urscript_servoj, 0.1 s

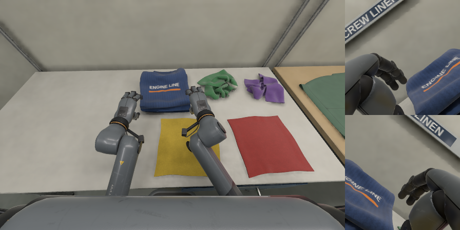R joints -15 12 -34 124 -40 -34 41, 521 -83 945, 67 11 -74, 73 12 68, 57, tips 17 10 123, 27 84 124, 6 83 124, -16 84 121. L joints -29 0 -24 134 -17 -28 8, 493 156 943, 67 -9 -73, -73 8 -68, 58, tips 17 -9 123, 27 -84 124, 6 -84 124, -16 -84 121. Torso joints 657. Base. Head 0 55. Camera 122 0 1401, 57 0 -82, 0 -100 0
servoj([-0.2533, 0.2049, -0.5877, 2.1558, -0.6969, -0.5940, 0.7163]) # right
rq_move(103) # right
set_thumb([0.017, 0.010, 0.123]) # right
set_index([0.027, 0.084, 0.124]) # right
set_middle([0.006, 0.083, 0.124]) # right
set_ring([-0.016, 0.084, 0.121]) # right
servoj([-0.5029, -0.0018, -0.4227, 2.3344, -0.2953, -0.4877, 0.1335]) # left
rq_move(102) # left
set_thumb([0.017, -0.009, 0.123]) # left
set_index([0.027, -0.084, 0.124]) # left
set_middle([0.006, -0.084, 0.124]) # left
set_ring([-0.016, -0.084, 0.121]) # left
set_torso([0.657])
set_base([0.000, 0.000, 0.0000])
set_head([-0.0006, 0.9591])

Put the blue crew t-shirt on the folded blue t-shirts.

servoj([-0.2530, 0.1998, -0.5810, 2.0917, -0.7882, -0.5236, 0.8174]) # right
set_thumb([0.017, 0.009, 0.123]) # right
servoj([-0.4878, 0.0009, -0.4261, 2.2599, -0.3705, -0.4070, 0.2121]) # left
set_middle([0.006, -0.083, 0.124]) # left
set_base([0.000, 0.000, -0.0002])
